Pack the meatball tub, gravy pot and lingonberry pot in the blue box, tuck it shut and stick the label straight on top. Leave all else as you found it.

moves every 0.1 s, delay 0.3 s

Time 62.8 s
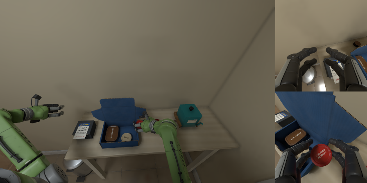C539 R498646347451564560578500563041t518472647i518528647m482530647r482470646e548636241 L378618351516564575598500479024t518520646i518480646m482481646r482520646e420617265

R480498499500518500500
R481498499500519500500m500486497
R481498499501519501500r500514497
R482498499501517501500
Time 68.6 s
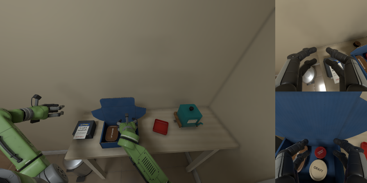C539 R482645345483563576598500521067t518458647i518542647m482542646r482458646e543634245 L378618351517564575598500479024t518520646i518480646m482481646r482520646e420618265

R502497498
hold
hold
hold
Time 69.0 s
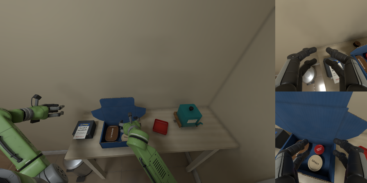C539 R485640342476563574595500531067t518458647i518542647m482542646r482458646e545634243 L378618351516564575598500479024t518520646i518480646m482481646r482520646e420617265

hold
hold
B493504503
B481509507
B467515512
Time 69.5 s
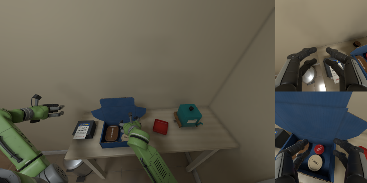C539 R485640342476563574595500531067t518458647i518542647m482542646r482458646e545634243 L378618351516564575598500479024t518520646i518480646m482481646r482520646e420618265

B457520516
B449524519
B446525520
B447524519
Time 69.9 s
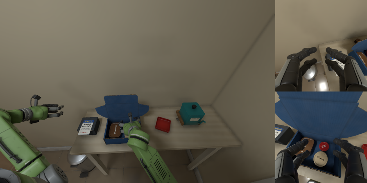C540 R484640340476563574595500531067t518458647i518542647m482542646r482458646e544633240 L377617349516565575598500479024t518520646i518480646m482481646r482520646e419617262

B453521518
B461518515
B473512510
B487506505
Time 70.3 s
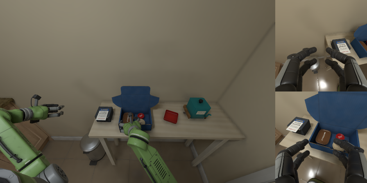C539 R486640343476563574595500531067t518458647i518542647m482542646r482458646e547634245 L378618352517564575598500479024t518520646i518480646m482481646r482520646e422618267

hold
hold
hold
hold
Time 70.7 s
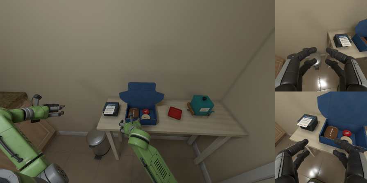C539 R486640343476563574595500531067t518458647i518542647m482542646r482458646e546634245 L379617352517564575598500479024t518520646i518480646m482481646r482520646e421618267

hold
hold
hold
hold
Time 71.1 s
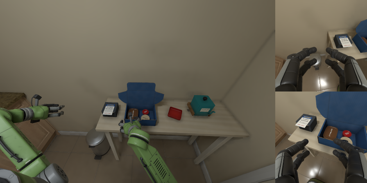C539 R485640342476563574595500531067t518458647i518542647m482542646r482458646e545634242 L378618351516564575598500479024t518520646i518480646m482481646r482520646e420617264

hold
R506498503500499500500t500501500i500499500m500499500r500501500 L506500503500501500500t500502500i500498500m500498500r500502500
R511495506499497500500t500507500i500493500m500493500r500507500 L511500506500503500500t500507500i500493500m500492500r500507500
R519491511498494500500t500512500i500488500m500488500r500512500 L520501513499507501500t500508500i500492500m500492500r500508500
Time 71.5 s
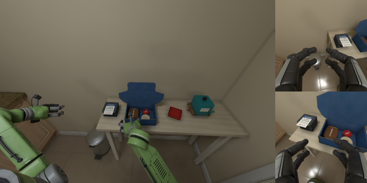C539 R485640342476563574595500531067t518458647i518542647m482542646r482458646e545634243 L378618351516564575598500479024t518520646i518480646m482481646r482520646e420618265

R527488518497490500500t500512500i500488500m500488500r500512500 L530502520498511501500
R536485524496487500500t500504499i500493499m500493499r500507499 L538503526498515501500
R541482528495485500500t500502500i500498500m500499500r500501500 L542503530497517501500
R542481529495485499500t500502500i500497500m500498500r500502500 L543503533497517501500
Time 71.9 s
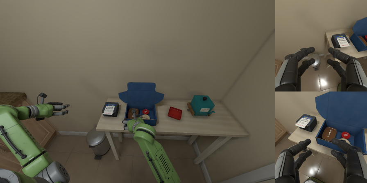C539 R492637348470565570592501539047t518469647i518532647m482532646r482468646e545632245 L386619357523566572595500469039t518528646i518473646m482473647r482527646e421617269

R542481529496485499500t500509498i500489497m500490498r500511498 L543502533498517501500
R542482527497486499500t500501500i500499500m500499500r500501500 L543502532498517502500
R543483526497486498500m500501501r500499501 L543501531498517502500
R544484526497487498500 L543501531499517502500
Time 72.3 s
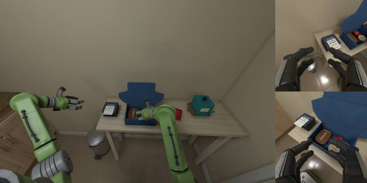C539 R509630359456570557581503558036t518474646i518526646m482527646r482473646e546626258 L404621371539569561584500446040t518528646i518472646m482472647r482528646e422613278

R544486527498487498500 L543501531499516502500
R544491527499488498500 L543502532498516502500
R545494528499489498500e523477541 L543502532498517502500e508483538
R544498529499489498500 L543502532499517502500
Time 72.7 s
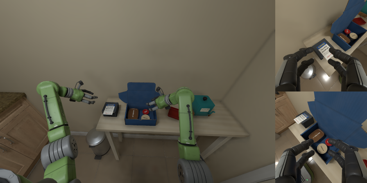C539 R527624371448573544568504574039t518472646i518527646m482528647r482472647e553615276 L423622384551572547568500427040t518528646i518472646m482472647r482528646e424606291

R542500531500490498500 L542503531500516503500
R539502534501490497500 L539503526500514503500
R535504534502491497500 L534506520500512502500
R528505531502493498500 L524506511500509501500
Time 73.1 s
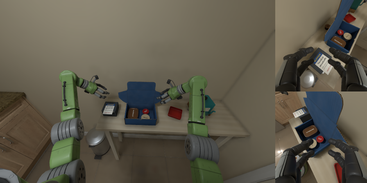C539 R546621383443575533554504584039t518472646i518528646m482528647r482472647e563603293 L441623398558575531547499412040t518528646i518472646m482472647r482528646e428596307

R520506526502495498500 L513506503500505501500
R509506517502497498500 L505503499501502501500
R500506508502498498500
hold
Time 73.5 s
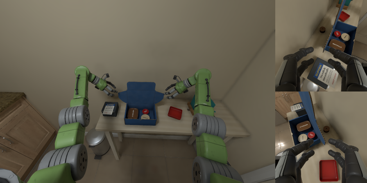C539 R558624397441576526542502591039t518472646i518528646m482528647r482472647e571590307 L452626403560577521534499406040t518528646i518472646m482472647r482528646e431590315

hold
R499500499 L500500498
hold
hold
